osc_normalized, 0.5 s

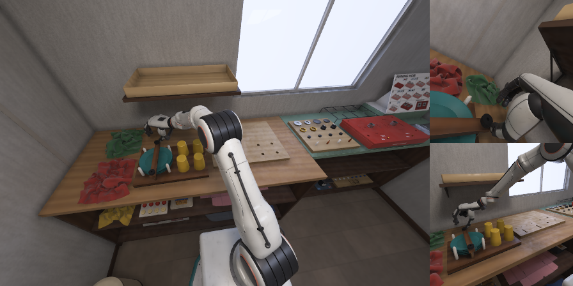R 753 429 977, 22 38 -90, 45 78 44, 52, tips 20 27 177, 34 100 178, 9 100 178, -14 58 94, -30 55 85. Base. Head -8 45. Camera 24 146 1590, 70 -10 -70, -14 -99 0

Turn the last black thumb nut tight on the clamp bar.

[-0.075, -0.021, 0.002, 0.000, 0.000, 0.000, 0.47, 0.010, 0.032, -0.006, 0.000, 0.000, 0.000, 0.000, 0.000, 0.000, 0.000, 0.000, 0.000, 0.000, 0.000, 0.000, 0.000, 0.000, 0.000, 0.000, 0.000]
